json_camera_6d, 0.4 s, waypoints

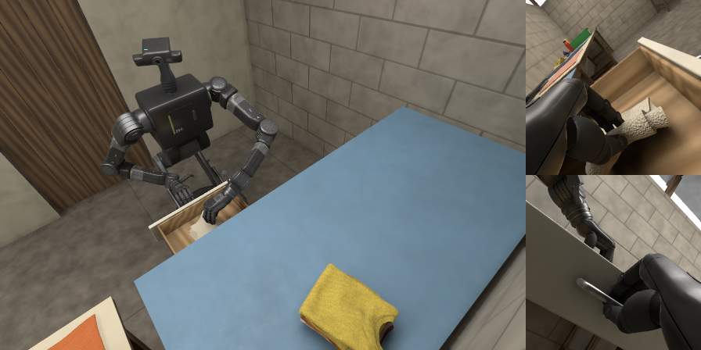R -329 137 1355, 58 79 -22, 20 -40 -89, 0, tips 15 42 123, 20 51 124, 4 49 124, -13 53 122, -28 57 110. L -230 188 1232, -25 84 48, 79 -12 61, 6, tips 15 -31 125, 23 -52 126, 4 -52 127, -13 -47 122, -27 -49 110. Base. Camera 1712, -9 -72 -69
{"right": {"position": [-0.329, 0.137, 1.355], "rotation": [0.791, -0.473, 0.389, 0.202, -0.398, -0.895], "gripper": 0.000, "thumb": [0.015, 0.042, 0.123], "index": [0.020, 0.051, 0.124], "middle": [0.004, 0.049, 0.124], "ring": [-0.013, 0.053, 0.122], "little": [-0.028, 0.057, 0.110]}, "left": {"position": [-0.230, 0.188, 1.232], "rotation": [-0.567, -0.531, 0.630, 0.785, -0.116, 0.608], "gripper": 0.006, "thumb": [0.015, -0.031, 0.125], "index": [0.023, -0.052, 0.126], "middle": [0.004, -0.052, 0.127], "ring": [-0.013, -0.047, 0.122], "little": [-0.027, -0.049, 0.110]}, "base": [0.000, 0.000, 0.000]}

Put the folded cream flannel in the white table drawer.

{"right": {"position": [-0.329, 0.134, 1.355], "rotation": [0.790, -0.477, 0.384, 0.198, -0.395, -0.897], "gripper": 0.000, "thumb": [0.018, 0.066, 0.112], "index": [0.020, 0.040, 0.119], "middle": [0.004, 0.045, 0.122], "ring": [-0.012, 0.049, 0.120], "little": [-0.028, 0.054, 0.109]}, "left": {"position": [-0.219, 0.193, 1.246], "rotation": [-0.567, -0.530, 0.631, 0.791, -0.137, 0.596], "gripper": 0.000, "thumb": [0.016, -0.052, 0.118], "index": [0.020, -0.040, 0.121], "middle": [0.004, -0.045, 0.123], "ring": [-0.013, -0.047, 0.122], "little": [-0.027, -0.049, 0.110]}, "base": [0.000, 0.000, 0.000]}
